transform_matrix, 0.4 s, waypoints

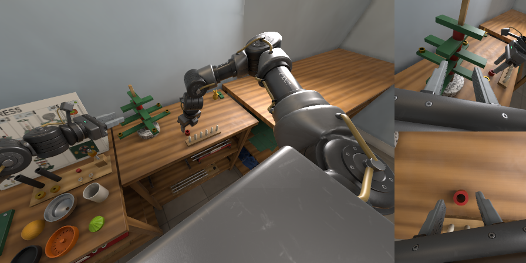R 549 -257 59, 25 5 -97, 19 -98 0, 52. L 628 25 214, 42 -85 -31, -90 -44 0, 43. Camera 115 -42 592, 54 -35 -76, -54 -84 0
right matrix: 0.949 0.191 0.249 0.549 0.185 -0.982 0.047 -0.257 0.254 0.001 -0.967 0.059; gripper: 0.052
left matrix: 0.136 -0.899 0.417 0.628 -0.279 -0.439 -0.854 0.025 0.951 0.000 -0.311 0.214; gripper: 0.043

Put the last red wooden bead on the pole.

right matrix: 0.950 0.191 0.249 0.549 0.185 -0.982 0.047 -0.257 0.253 0.001 -0.967 0.021
